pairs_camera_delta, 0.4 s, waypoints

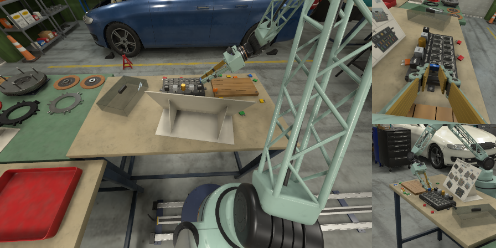R 123 -302 826, -79 39 48, -5 -82 58, 28. Camera 583, 0 -58 -82

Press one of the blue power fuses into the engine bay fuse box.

position x=+0 y=+10 z=+13 rotation rx=+0.0 ry=+0.4 rz=-0.2 grip=-9
